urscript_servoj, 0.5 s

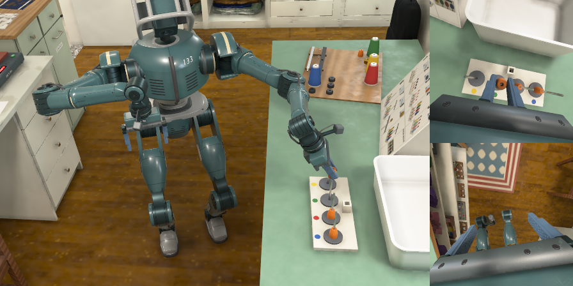R joints 110 41 -89 111 -70 98 -108, 392 -140 209, 0 0 -100, 0 -100 0, 110. L joints 87 33 -73 54 -132 99 83, 642 402 147, 18 48 -86, 94 -35 0, 23. Torso joints 308. Base. Camera 1620 -140 1168, -76 14 -63, 23 97 -7
servoj([1.9224, 0.7096, -1.5448, 1.9389, -1.2271, 1.7091, -1.8845]) # right
rq_move(0) # right
servoj([1.5136, 0.5760, -1.2706, 0.9370, -2.3114, 1.7229, 1.4563]) # left
rq_move(202) # left
set_torso([0.308])
set_base([0.000, 0.000, 0.0000])

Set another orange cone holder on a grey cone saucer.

servoj([1.3848, 0.5865, -1.2874, 0.9474, -2.3275, 1.6029, 1.5181]) # left
rq_move(254) # left
